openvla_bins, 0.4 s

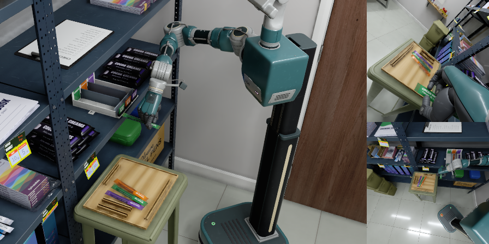R -126 17 1863, -9 81 59, -35 53 -77, 7, tips 18 31 106, 18 61 108, 7 45 63, -10 42 56, -22 42 51. Base. Camera 1536, 5 -79 -61

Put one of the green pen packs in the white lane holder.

105 77 172 125 127 119 0 128 128 128 128 128 128 128 128 128 128 128 128 128 128 128 128 128 128
